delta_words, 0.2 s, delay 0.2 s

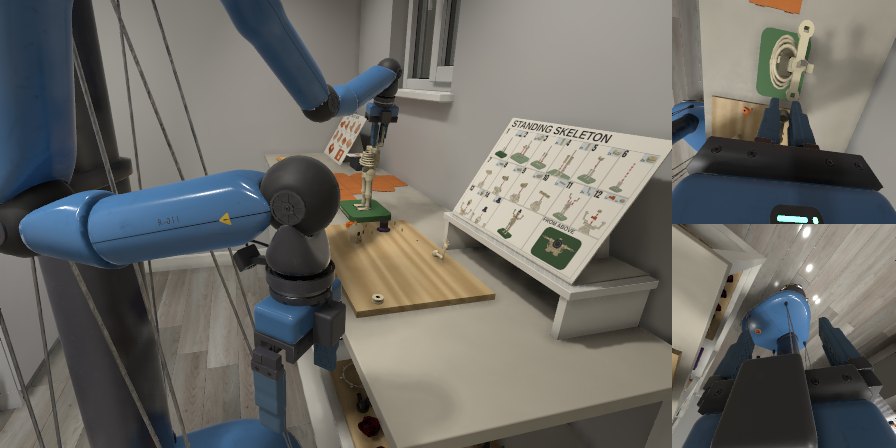R -33 327 349, -1 100 0, -49 0 -87, 94. L 140 195 1302, -8 98 21, 97 2 25, 17. Base. Camera 466, 1 35 94, 100 -2 0

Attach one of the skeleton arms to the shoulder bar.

R right 0 L left 1 up 2 away 20 tipaway 0 close 17 B500500500
